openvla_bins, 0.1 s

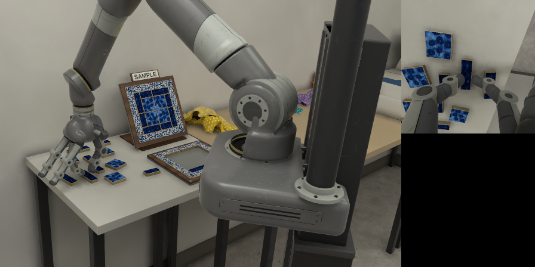R -346 105 1371, -6 92 39, -69 25 -68, 13, tips 0 -19 176, 30 125 157, 0 17 178, -30 125 157. Base. Camera 1482, 6 -92 -39

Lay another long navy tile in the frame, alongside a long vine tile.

128 129 128 128 128 128 23 128 128 128 128 128 128 128 128 128 128 128 128 128 128 128
